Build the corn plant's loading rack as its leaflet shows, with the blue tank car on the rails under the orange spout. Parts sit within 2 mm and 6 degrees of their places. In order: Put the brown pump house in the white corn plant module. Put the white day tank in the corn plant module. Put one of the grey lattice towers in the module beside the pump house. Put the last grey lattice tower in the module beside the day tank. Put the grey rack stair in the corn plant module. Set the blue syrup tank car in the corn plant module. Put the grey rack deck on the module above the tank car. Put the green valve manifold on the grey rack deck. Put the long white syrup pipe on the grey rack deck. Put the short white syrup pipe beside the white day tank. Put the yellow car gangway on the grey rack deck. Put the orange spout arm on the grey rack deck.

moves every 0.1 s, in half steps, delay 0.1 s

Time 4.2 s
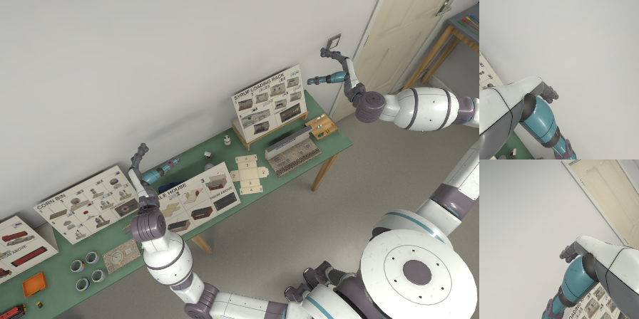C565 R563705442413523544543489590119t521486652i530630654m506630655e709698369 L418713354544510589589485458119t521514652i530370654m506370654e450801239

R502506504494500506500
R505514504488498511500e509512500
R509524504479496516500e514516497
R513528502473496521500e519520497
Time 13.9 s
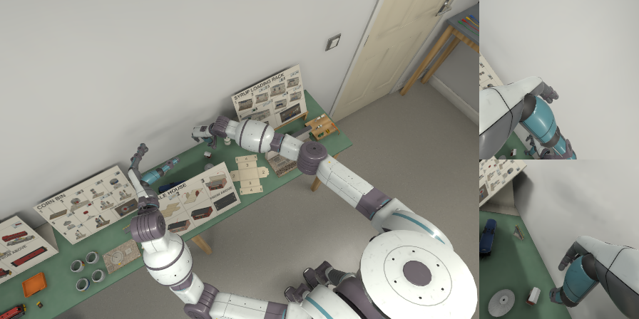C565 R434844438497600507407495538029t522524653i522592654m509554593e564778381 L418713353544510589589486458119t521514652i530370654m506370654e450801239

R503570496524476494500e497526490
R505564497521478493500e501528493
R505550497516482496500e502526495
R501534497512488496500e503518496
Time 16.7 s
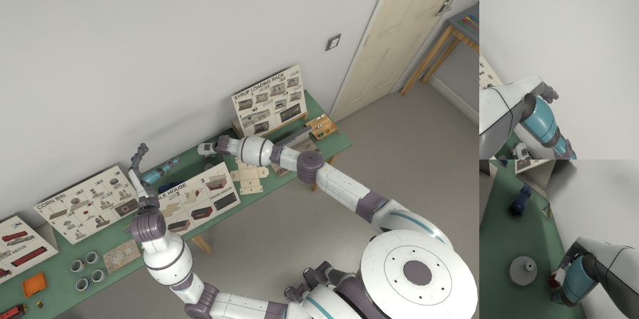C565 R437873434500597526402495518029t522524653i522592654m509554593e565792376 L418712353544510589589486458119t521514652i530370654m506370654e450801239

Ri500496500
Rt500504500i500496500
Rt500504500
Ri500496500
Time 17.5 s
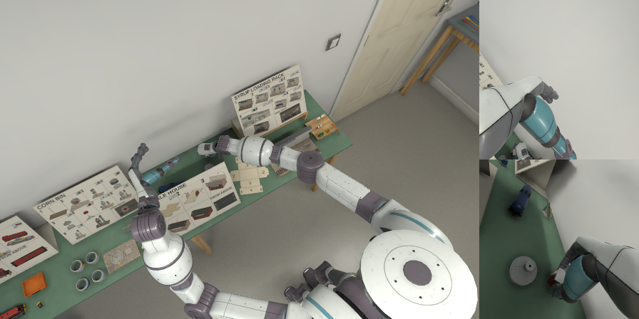C565 R437873434500597526402495518017t521532654i522585655m509554593e565792376 L418712353544510589589486458119t521514652i530370654m506370654e450801239

Rt501512497i501490498
Rm500500496
Rt501512498i501490498m500500496
Rm500500496
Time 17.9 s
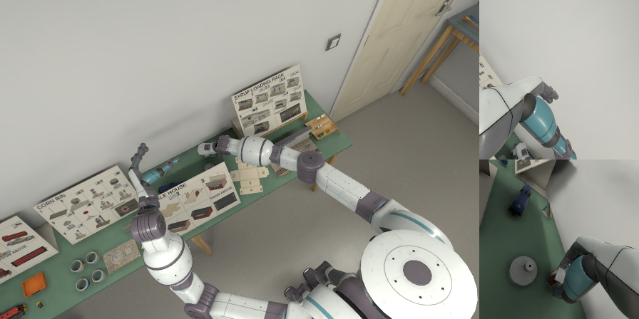C565 R437873434500597526402495518015t521534653i523584654m509554589e565792376 L418712353544510589589486458119t521514652i530370654m506370654e450801239

Rm500500496
Rm500500496
R500498500
R500486500i502489497m500500496
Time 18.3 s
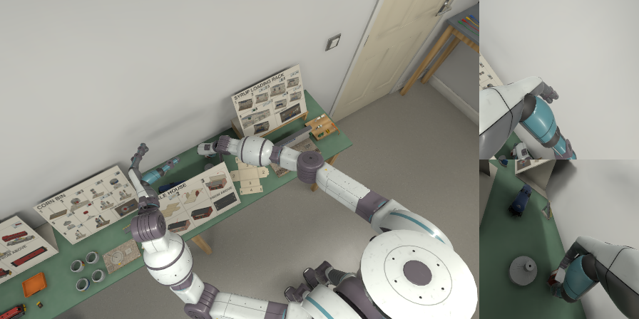C565 R437873434500597526402495518015t521535653i523584655m509554584e565792376 L418712353544510589589486458119t521514652i530370654m506370654e450801239

R500472500
R501462506
R507458512i501490498m500501498
R513448529500498500500e518472525
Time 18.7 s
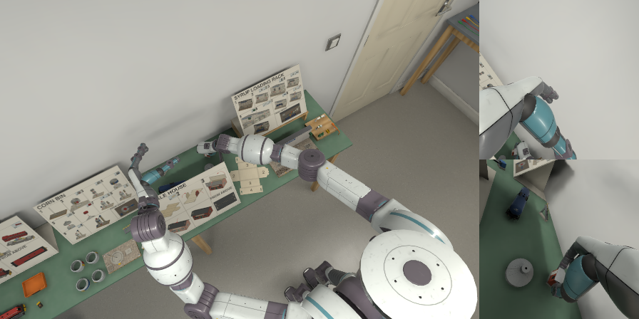C565 R438867435500597526402495518015t521534653i523584654m509554580e567790379 L418712353544510589589486458119t521514652i530370654m506370654e450801239

R522438541500492500500e526468531
R531440529500480500500e540474537
R538446507498470501500
R541452492498464501500
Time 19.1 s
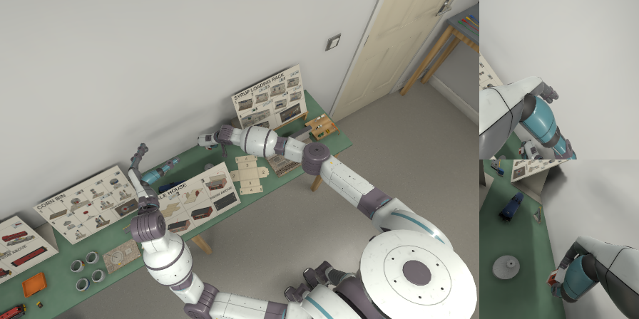C565 R442855440498596527400495509015t521534653i523584654m509555579e575785386 L418712353544510589589486458119t521514652i530370654m506370654e450801239

R540454490497462499500
R537456489499460498500
R536456487497460499500
R537456489497460499500
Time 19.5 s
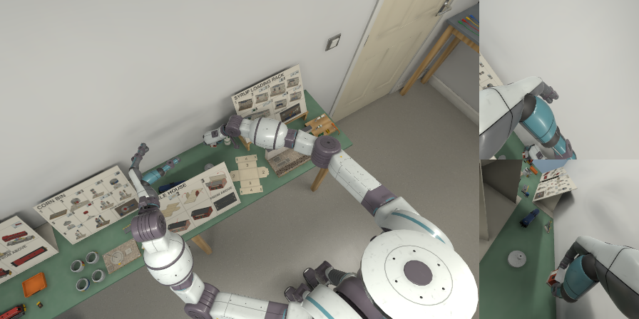C565 R450846438490596525402495482015t521534653i523584654m509555579e585784392 L418712353544510589589486458119t521514652i530370654m506370654e450801239

R537456489497460499500
R537454489497460499500
R543454488499462498500t502511497
R563456486499466498500e547488525
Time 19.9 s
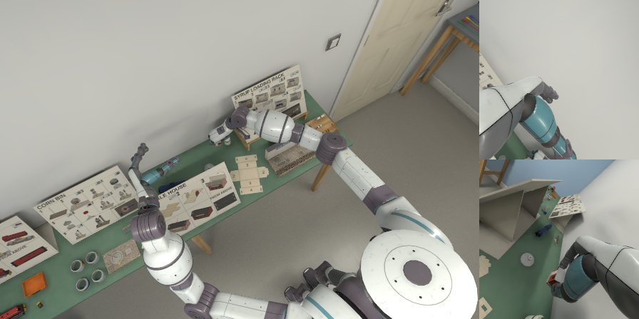C565 R456837436484597521409494458015t521534653i523584654m509555579e589783395 L418712353544510589589486457119t521514652i530370654m506370654e450801239

R582458483497468499500e572490532
R600466483497478499500
R608476481497488499500
R612482481
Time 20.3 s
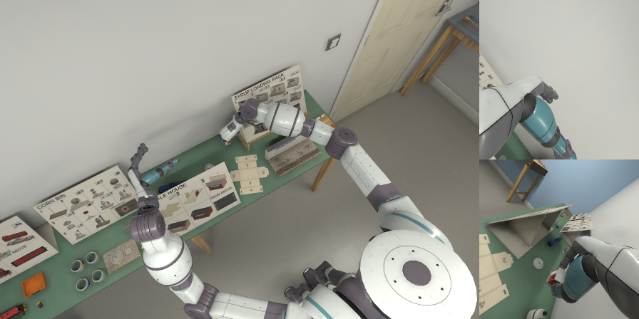C565 R471829433480596517420494440015t522535653i523584654m509555579e603782401 L418713353544510589589486457119t521514652i530370654m506370654e450801239

R612484481
R610486482e617498514
R610488482e614494509
R612488481e614494505
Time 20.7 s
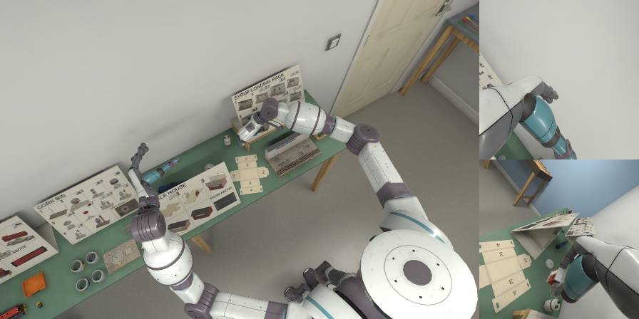C565 R493825429480596517421494439015t522535653i523584654m509555579e628783405 L418712353544510589589486458119t521514652i530370654m506370654e450801239

R612494481e613496498
R610512482
R604530483
R590560481
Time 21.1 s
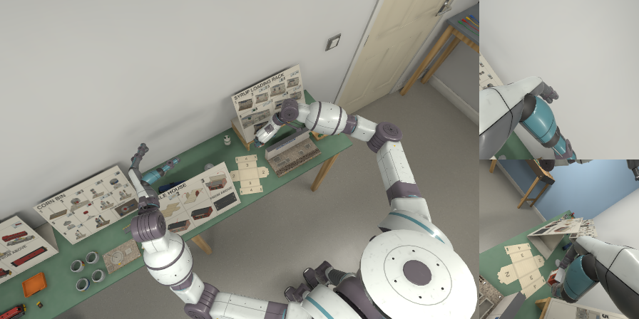C565 R516823426480596517421494439015t522535653i523584654m509555579e652782405 L418712353544510589589486457119t521514652i530370654m506370654e450801239

R575580483
R562592485e561520479
R557596488e555518480
R554596487e548518479
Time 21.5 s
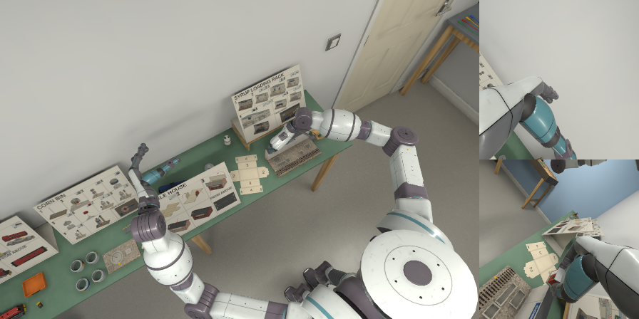C565 R534840422480597517421494439015t522535653i523584654m509555579e671787400 L418712353544510589589486458119t521514652i530370654m506370654e450801239

R551598489e541524480
R530588509e516526487
R507580526e487530493
R488556533
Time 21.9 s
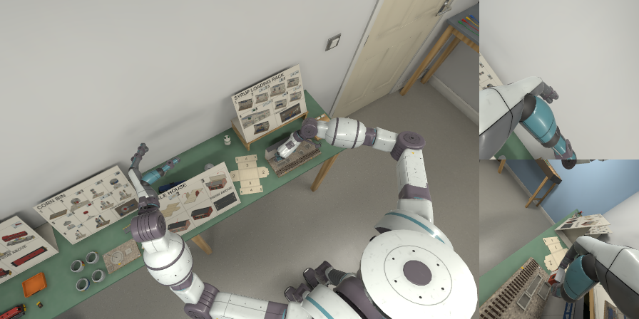C565 R542857421480597516421494439015t522535653i523584654m509555579e676790398 L418712353544510589589486458119t521514652i530370654m506370654e450801239

R484534529
R491518516
R496506505
R501498502
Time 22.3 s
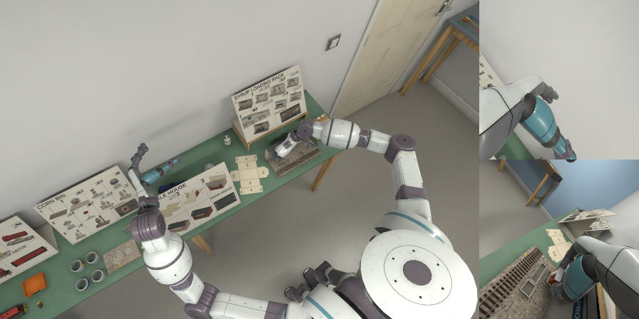C565 R540866426480597516421494438015t522535653i523584654m509555579e671795397 L418713354544510589589485458119t521514652i530370654m506370654e450801239

hold
hold
hold
R494506497499500498500
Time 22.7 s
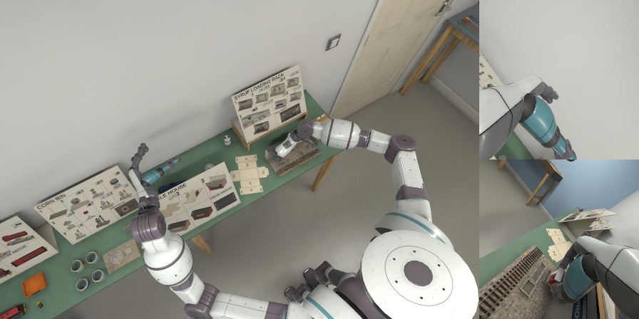C565 R540866427480597516421494439015t522535653i523584654m509555579e671795397 L418712353544510589589486458119t521514652i530370654m506370654e450801239

R490510494498502496500
hold
hold
hold
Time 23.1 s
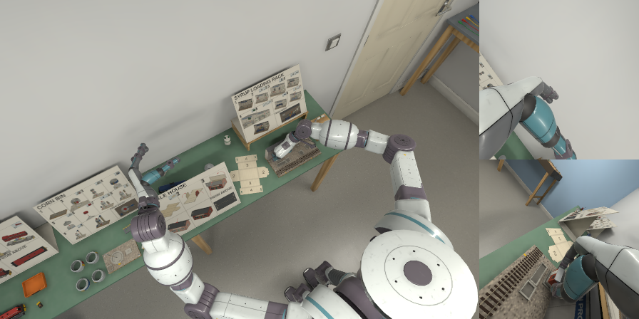C565 R539867426482597515421495439015t522535653i523584654m509555579e669795398 L418712353544510589589486458119t521514652i530370654m506370654e450801239

hold
Rt503510498
hold
hold
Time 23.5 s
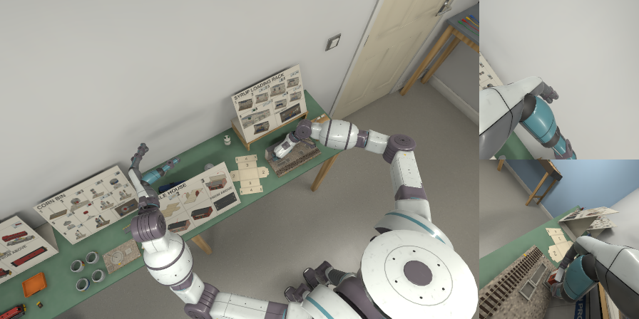C565 R539867426482597516421495439015t522534653i523584654m509555579e669795398 L418712353544510589589486458119t521514652i530370654m506370654e450801239

R500502500
hold
R502504499
R500506500
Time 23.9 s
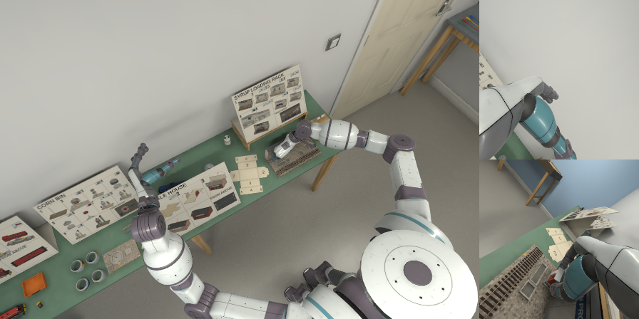C565 R539867426482597515421495439015t523534653i523584654m509555579e669795398 L418712353544510589589486458119t521514652i530370654m506370654e450801239

R500506500
R499506498
R502508499
R502510499
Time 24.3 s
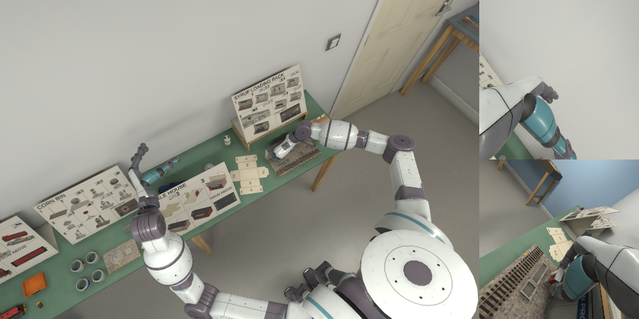C565 R539868426482597516421495439015t522534653i523584654m509555579e669796397 L418712353544510589589486458119t521514652i530370654m506370654e450801239

R500498500
hold
R498494501t501511497
hold
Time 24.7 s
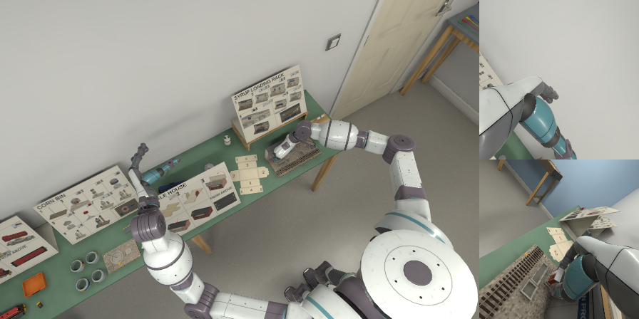C565 R539868426482597516421495439015t523534653i523584654m509555579e669796397 L418712353544510589589486458119t521514652i530370654m506370654e450801239

hold
hold
hold
R500504500
R500506500
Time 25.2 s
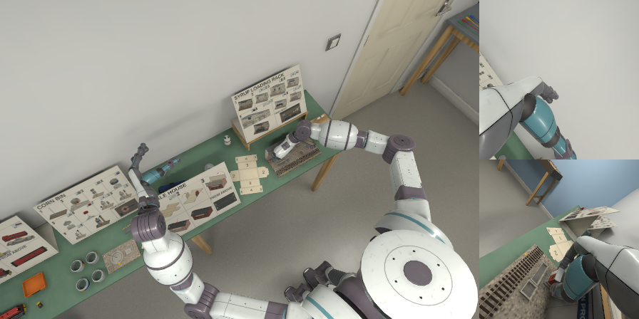C565 R539868426482597516421495439015t522534653i523584654m509555579e669796397 L418712353544510589589486458119t521514652i530370654m506370654e450801239

R500506500
R500504500
hold
hold
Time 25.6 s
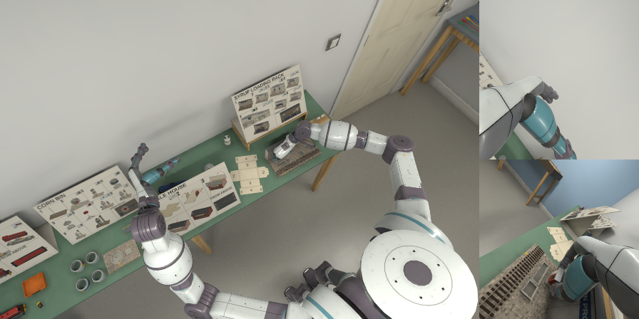C565 R539869426482597515421495439015t522534653i523584654m509555579e669796397 L418712353544510589589486458119t521514652i530370654m506370654e450801239

R500502500
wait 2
Rt501507499i501493499
Rt500502500i500498500
Rt500499500i500501500
hold
Rt500499500i500501500
Ri500501500
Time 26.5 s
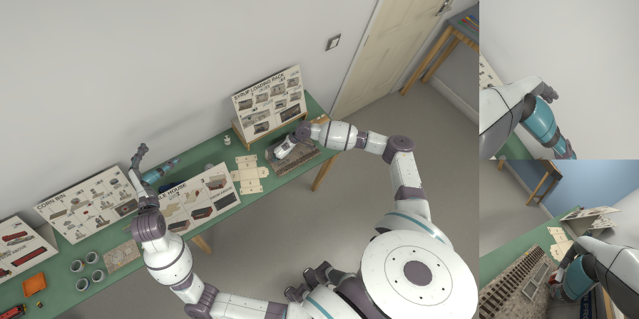C565 R539869426482597515421495439018t522533653i523586655m509555579e669797397 L418712353544510589589486458119t521514652i530370654m506370654e450801239

Rt500497500i499503500
R500500500
Ri500501500m500500501
Rt500497500m500499507
R502498499m500498509
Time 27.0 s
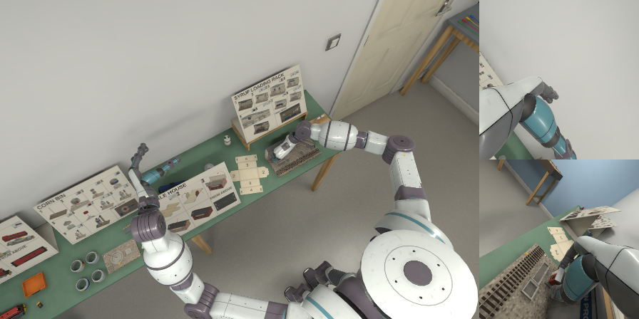C565 R539870426482597515421495439022t522530653i522588655m509555579e669797397 L418712353544510589589486458119t521514652i530370654m506370654e450801239

R505490493m500498509
R511482487m500500507
R514476483m500502504
R514472483m500500503
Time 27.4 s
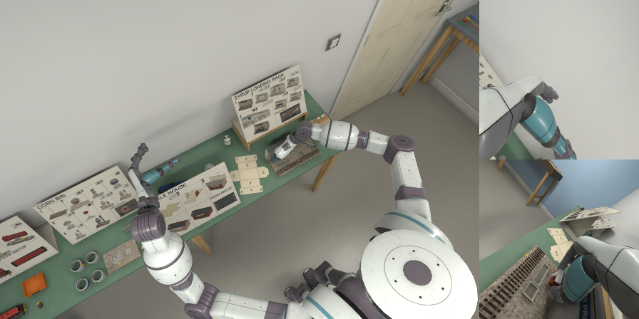C565 R540867424482597516421495439023t522528653i522588655m509553590e672795397 L418712354544510589589486458119t521514652i530370654m506370654e450801239

R509462491m500500502
R500458500
R492464511
R490476515
